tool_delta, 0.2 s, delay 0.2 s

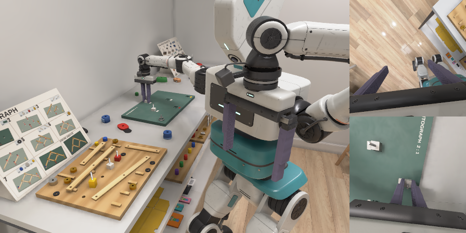R -188 629 1573, 0 100 0, -91 0 41, 21. L 160 335 490, 0 100 0, -56 0 83, 128. Base. Camera 1442, -1 43 90, 100 2 0

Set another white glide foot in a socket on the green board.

R500500500500500500511 L500500500 B500500500
